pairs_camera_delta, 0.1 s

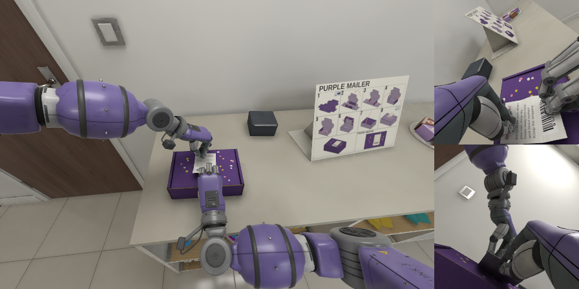R -38 90 501, -10 -28 96, -2 -96 -28, 0, tips 15 43 124, 21 54 125, 4 54 125, -12 49 121. L -53 36 561, 0 70 72, -89 33 -32, 0, tips 13 -40 124, 22 -49 125, 4 -50 125, -13 -51 122. Base. Head 0 46. Camera 524, 0 -70 -72

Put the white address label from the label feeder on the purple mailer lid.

R: position x=+0 y=+0 z=+0 rotation rx=+0.0 ry=+0.1 rz=+0.1 thumb thumb_x=+1 thumb_y=+11 thumb_z=-4 index index_x=-1 index_y=-9 index_z=-4 middle middle_x=+1 middle_y=-4 middle_z=-2 ring ring_x=+0 ring_y=+0 ring_z=+0 | L: position x=+0 y=+4 z=+5 rotation rx=+0.1 ry=+0.0 rz=+0.0 thumb thumb_x=+1 thumb_y=-4 thumb_z=-2 index index_x=+0 index_y=-1 index_z=+0 middle middle_x=+0 middle_y=+0 middle_z=+0 ring ring_x=+0 ring_y=+0 ring_z=+0 | head pan=-0.1 tilt=+0.0
